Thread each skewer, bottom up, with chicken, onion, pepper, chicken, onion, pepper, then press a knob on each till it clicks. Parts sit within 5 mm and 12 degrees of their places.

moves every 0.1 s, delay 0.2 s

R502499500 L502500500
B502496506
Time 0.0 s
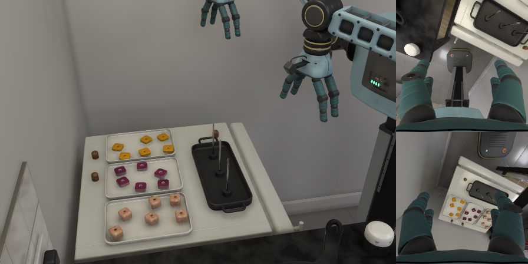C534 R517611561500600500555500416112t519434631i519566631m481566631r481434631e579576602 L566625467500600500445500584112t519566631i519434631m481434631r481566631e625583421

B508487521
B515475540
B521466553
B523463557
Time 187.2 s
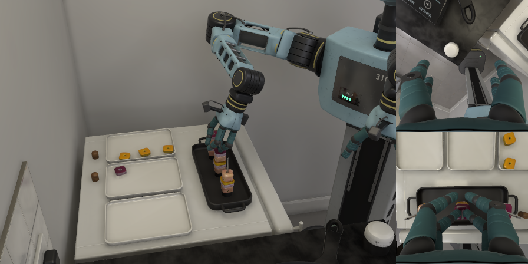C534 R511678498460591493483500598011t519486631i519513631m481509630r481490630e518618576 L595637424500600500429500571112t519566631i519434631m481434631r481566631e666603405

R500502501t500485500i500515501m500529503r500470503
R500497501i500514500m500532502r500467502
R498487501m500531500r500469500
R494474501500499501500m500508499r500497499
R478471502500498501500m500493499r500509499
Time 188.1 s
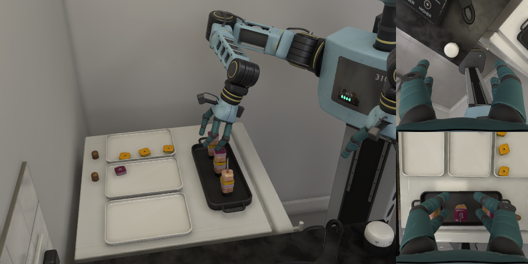C534 R503670498460591492480500598040t519472631i519528631m481531632r481469632e520618579 L595637424500600500429500571112t519566631i519434631m481434631r481566631e666603405

R420524504499492501500e498505497
R420526504499492502500e495502488
R420526505500492502500
R420526504500492502500
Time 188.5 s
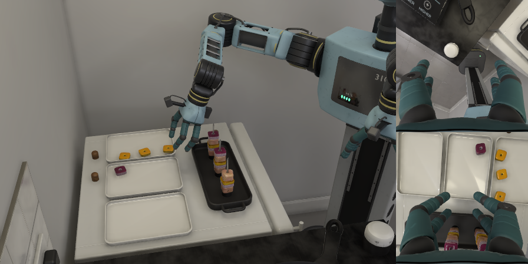C534 R479675499462592489473500596041t519471631i519528631m481529632r481471632e519620578 L595637424500600500429500571112t519566631i519434631m481434631r481566631e666603405

R420526504500492502500
R422527504499493502500
R427527503499494502500
R441528503499495502500
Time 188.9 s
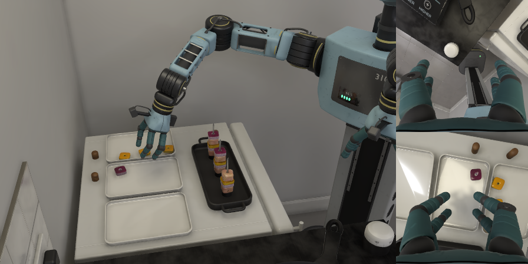C534 R454684500463592486465500594041t519471631i519528631m481529632r481471632e516621569 L595637424500600500429500571112t519566631i519434631m481434631r481566631e666603405

R457528502
R475523501
R488518501
hold
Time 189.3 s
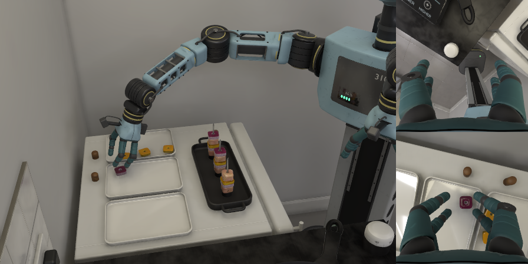C534 R436692501464592484460500592041t519471631i519528631m481529632r481471632e514626557 L595637424500600500429500571112t519566631i519434631m481434631r481566631e666603405

R500505500
hold
hold
hold
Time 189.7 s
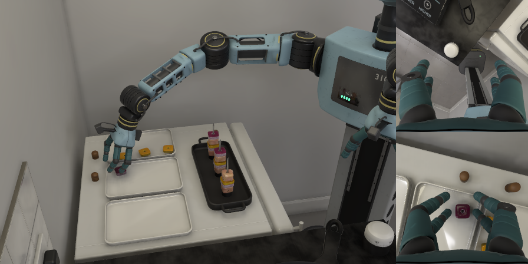C534 R433696501463591483460500592041t519471631i519528631m481529632r481471632e514628556 L595637424500600500429500571112t519566631i519434631m481434631r481566631e666603405

R502505500500499500500
R503510500
R503513500
R503512501
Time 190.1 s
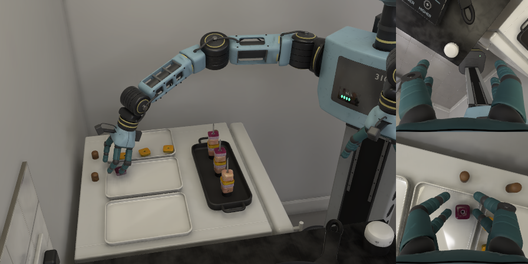C534 R433697501463591483459500591041t519471631i519528631m481529632r481471632e514628556 L595637424500600500429500571112t519566631i519434631m481434631r481566631e666603405

R502508501
hold
R502501500
Rr500501499
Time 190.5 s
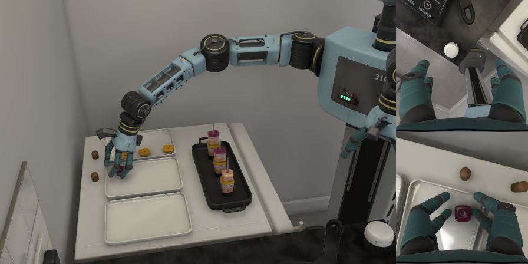C534 R434701501463591483459500591041t519471631i519528631m481528632r481471632e514630555 L595637424500600500429500571112t519566631i519434631m481434631r481566631e666603405

Rm500500499
Rm500499499
Rt500506500i500494500m500493500r500506500
R502501501t500512500i500488500m500488500r500512500
R501502501t500511500
Rt500502499i500497499m500497499r500503499
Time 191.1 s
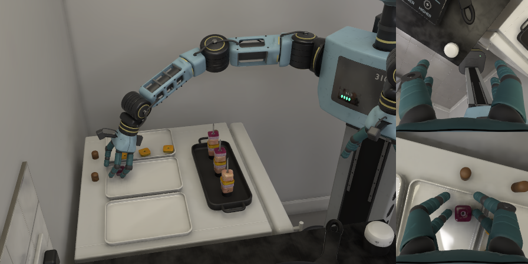C534 R434701501463591483459500591035t519475631i519525631m481526631r481475631e514630555 L595637424500600500429500571112t519566631i519434631m481434631r481566631e666603405

R501503500t500501498i500496498m500492497r500507497
Rt500504497i500491496m500486495r500513495
Rt500506497i500490496m500484495r500514495
hold
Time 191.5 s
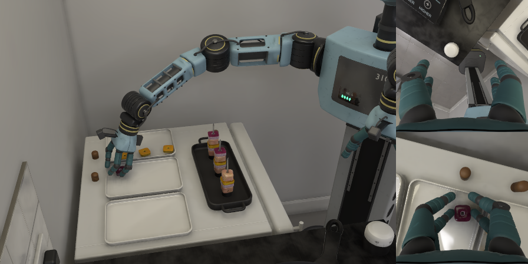C534 R434701501463591483459500591019t519482630i519517630m481524631r481478631e514630555 L595637424500600500429500571112t519566631i519434631m481434631r481566631e666603405

Rt500502500
R502500500i500499500
R504492500
R508482498
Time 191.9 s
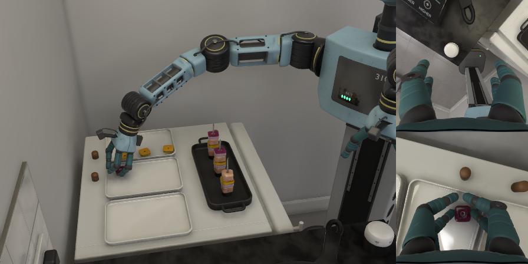C534 R434701501463591483459500591006t519487628i519509627m481523630r481479630e514630555 L595637424500600500429500571112t519566631i519434631m481434631r481566631e666603405

R522468494500501500500m500486496
R538458490500503500500
R554456486500504500500
R564457483500505500500e506475527
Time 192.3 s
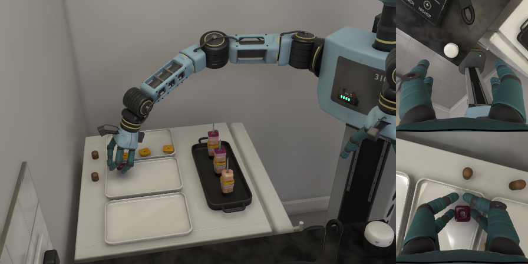C534 R438694500463591484460500592006t519487628i519509627m481523630r481479630e514626560 L594637424500600500429500571112t519566631i519434631m481434631r481566631e666603405

R569460481500506500500e506480522
R571461480500506500500e505481514
R572462480500507499500
R573462480500507499500
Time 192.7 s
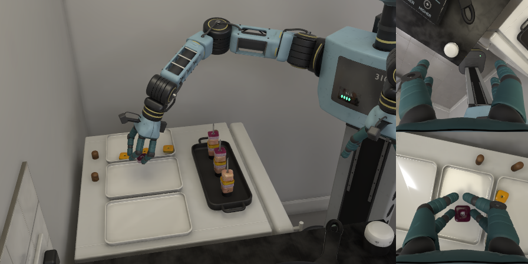C534 R458681494461591486465500594006t519487628i519509627m481523630r481479630e516619568 L595637424500600500429500571112t519566631i519434631m481434631r481566631e666603405

R573462481501507499500
R574463481501507499500
R574467480501506499500
R576472479500506499500
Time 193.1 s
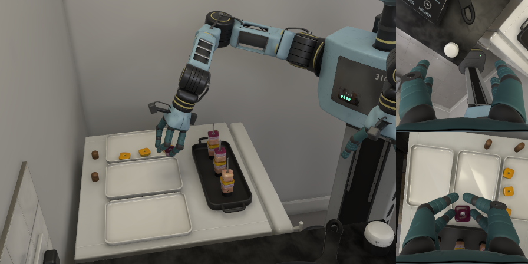C534 R480670487460591488472500596006t519487628i519509627m481523630r481479630e517614569 L595637424500600500429500571112t519566631i519434631m481434631r481566631e666603405

R576480479500506499500e501479471
R574488480500505499500
R563497484501504499500
R550504487
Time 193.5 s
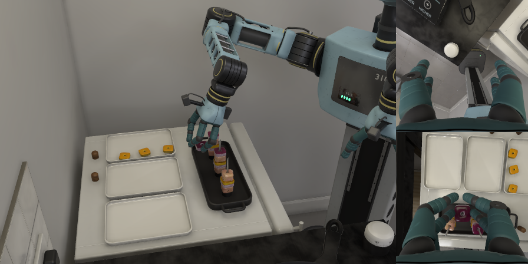C534 R503662480460591491478501598006t519487628i519509627m481523630r481479630e517608561 L595637424500600500429500571112t519566631i519434631m481434631r481566631e666603405

R532508492
R518510496500501499500
hold
R503504501
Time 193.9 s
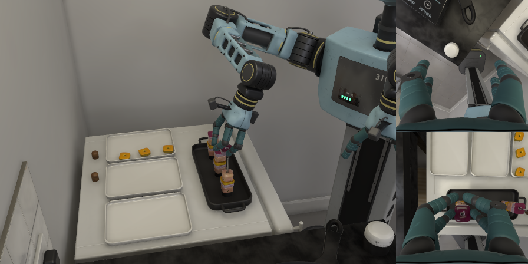C534 R515664476460591492480500598006t519487628i519509627m481523630r481479630e517606554 L595637424500600500429500571112t519566631i519434631m481434631r481566631e666603405

R501501501500500500500
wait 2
R499500499
R497500497500501500500
hold
